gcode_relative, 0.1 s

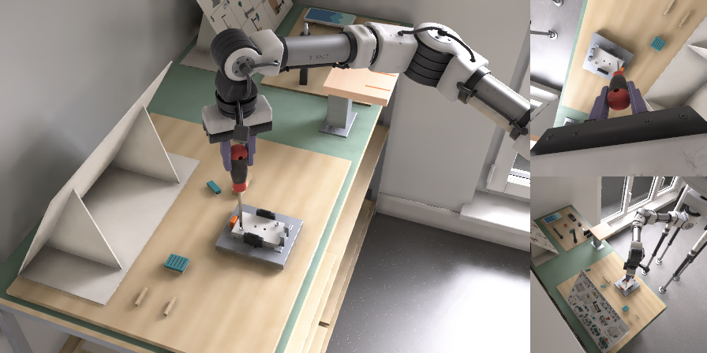R 835 50 1075, 1 1 -100, 77 64 1, 31. Base. Camera 500 813 1841, 25 -67 -70, -94 -34 0

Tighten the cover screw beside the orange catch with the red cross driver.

G91 G1 X0.0 Y1.3 Z-0.1 A0.0 B0.1 C12.5 S21.4
